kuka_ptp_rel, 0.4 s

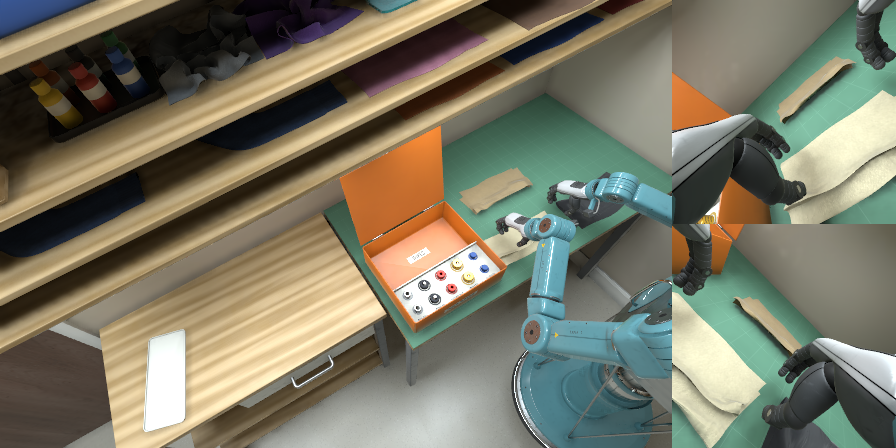R joints 19 11 -31 102 -2 -76 33, 485 -120 70, 1 0 -100, 100 2 1, 46, tips 15 16 124, 21 78 125, 4 78 125. L joints 26 12 -45 99 -4 -81 49, 479 80 70, 1 1 -100, -100 -5 -1, 47, tips 15 -16 124, 21 -77 125, 4 -78 125. Torso joints 367. Base. Camera 115 719 1178, 54 -14 -83, -47 -87 -16

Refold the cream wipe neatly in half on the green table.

R: PTP_REL {A1 4.55, A2 -1.82, A3 -4.59, A4 -6.42, A5 -1.92, A6 -1.35, A7 8.01}
R: GRIP(46.9)
L: PTP_REL {A1 2.09, A2 2.22, A3 3.95, A4 -5.22, A5 7.32, A6 6.50, A7 -8.31}
L: GRIP(46.9)
